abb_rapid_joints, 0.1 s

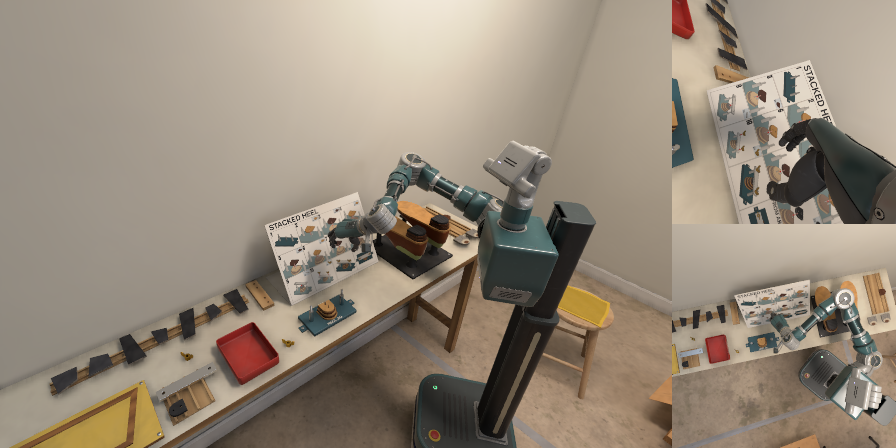R joints 107 25 -101 110 56 -97 80, 556 -40 186, 13 -37 -92, 99 -3 15, 55, tips 15 12 124, 24 81 125, 6 82 126, -10 40 66, -21 39 60. Torso joints 629. Base. Camera 340 989 937, 20 -82 -53, -97 -24 1
MoveAbsJ [107.1,24.7,-100.8,110.0,55.9,-97.3,79.6], vmax, fine, tool0;
g_MoveTo 54.7;
Set_thumb [14.8,11.7,124.2];
Set_index [23.8,81.3,125.4];
Set_middle [6.2,81.7,125.6];
Set_ring [-9.6,40.1,65.8];
Set_little [-21.4,38.7,59.6];
Set_torso [628.7];
Set_base [0.0,0.0,0.0];

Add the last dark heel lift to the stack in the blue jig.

MoveAbsJ [111.5,37.5,-103.9,121.5,49.5,-91.1,66.0], vmax, fine, tool0;
g_MoveTo 54.5;
Set_thumb [14.9,11.8,124.2];
Set_index [23.8,81.2,125.4];
Set_middle [6.1,81.8,125.5];
Set_little [-21.0,39.2,59.3];
